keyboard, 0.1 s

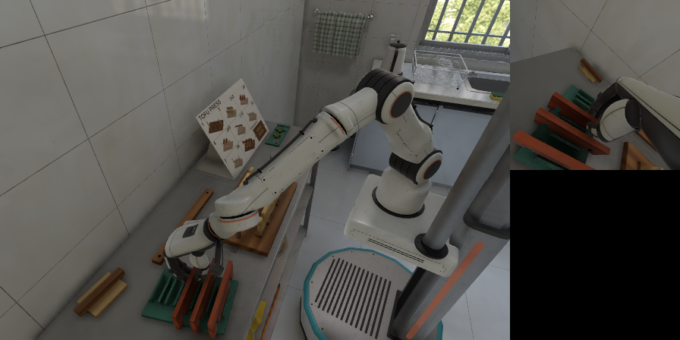R -172 719 444, 0 100 1, -98 0 21, 7, tips 21 52 177, 33 80 178, 9 80 178, -14 57 92, -30 56 83. Base. Camera 799, 0 63 78, 100 0 0

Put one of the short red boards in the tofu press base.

> r2 x7 ring 0 0 -2 little 0 1 -1
